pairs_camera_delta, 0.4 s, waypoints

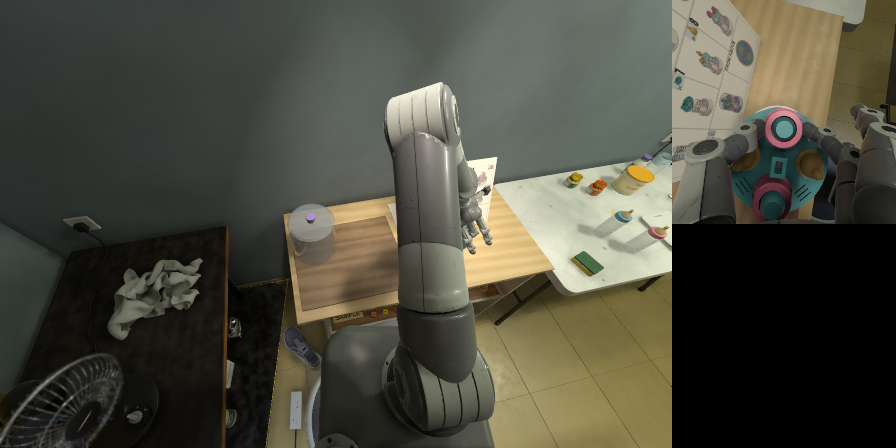R 460 3 983, 43 42 80, 34 74 -57, 46, tips 0 -36 176, 30 95 176, 0 33 177, -30 96 176. Camera 1034, 0 -57 -82

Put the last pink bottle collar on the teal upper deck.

position x=+0 y=+3 z=+4 rotation rx=+0.4 ry=+0.0 rz=-0.3 grip=-15 thumb thumb_x=+0 thumb_y=+7 thumb_z=-2 index index_x=+0 index_y=+0 index_z=+0 middle middle_x=+0 middle_y=-11 middle_z=-3 ring ring_x=+0 ring_y=+0 ring_z=+0
